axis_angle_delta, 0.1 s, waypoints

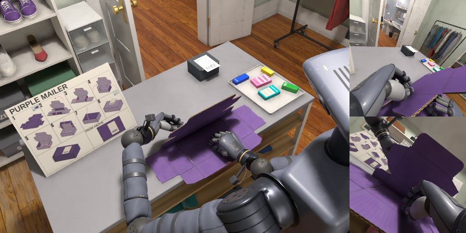R 484 12 25, 74 13 -66, 65 11 75, 8, tips 17 34 124, 21 56 125, 4 57 125, -12 57 122, -28 59 109. L 568 111 123, -30 -80 -52, -93 36 0, 3, tips 18 -38 124, 21 -56 125, 4 -56 125, -13 -57 122, -28 -59 109. Base. Camera -120 448 988, 62 -29 -73, -50 -86 -8

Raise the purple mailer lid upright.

right position: 0.0 -0.2 -1.1; rotation: 0.08 -1.00 0.00 2.2; gripper: 2.9; thumb: -0.4 -2.1 0.3; index: 0.0 0.0 0.0; middle: 0.0 0.0 0.0; little: 0.0 0.0 0.0
left position: -3.5 -0.1 -1.6; rotation: -0.90 0.35 -0.27 3.1; gripper: 0.5; thumb: -0.1 0.3 0.1; index: 0.0 0.0 0.0; middle: 0.0 0.0 0.0; ring: 0.0 0.0 0.0; little: 0.0 0.0 0.0
base: 0.0 0.0 0.1
